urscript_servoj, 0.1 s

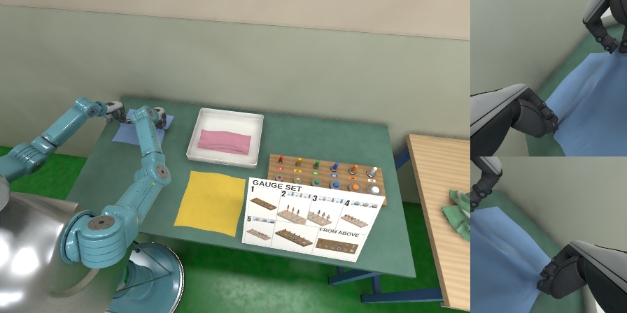R joints 57 -1 -37 53 7 -64 34, 665 -82 882, 3 0 -100, 100 -2 3, 0, tips 16 32 124, 21 46 124, 5 46 125. L joints 57 6 -36 55 21 -60 18, 670 119 881, 3 -1 -100, -99 17 -3, 0, tips 14 -39 125, 21 -48 125, 4 -50 125. Torso joints 339. Base. Camera -23 -577 1834, 51 10 -86, 17 -99 -2
servoj([0.9933, -0.0100, -0.6475, 0.9225, 0.1269, -1.1146, 0.5905]) # right
rq_move(255) # right
set_thumb([0.016, 0.032, 0.124]) # right
set_index([0.021, 0.046, 0.124]) # right
set_middle([0.005, 0.046, 0.125]) # right
servoj([0.9891, 0.1122, -0.6358, 0.9583, 0.3585, -1.0386, 0.3117]) # left
rq_move(255) # left
set_thumb([0.014, -0.039, 0.125]) # left
set_index([0.021, -0.048, 0.125]) # left
set_middle([0.004, -0.050, 0.125]) # left
set_torso([0.339])
set_base([0.000, 0.000, 0.0000])

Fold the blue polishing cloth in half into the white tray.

set_thumb([0.016, 0.042, 0.122]) # right
set_index([0.020, 0.040, 0.122]) # right
set_middle([0.004, 0.043, 0.123]) # right
set_thumb([0.015, -0.043, 0.123]) # left
set_index([0.021, -0.052, 0.126]) # left
set_middle([0.004, -0.052, 0.125]) # left
set_base([0.000, 0.000, -0.0001])
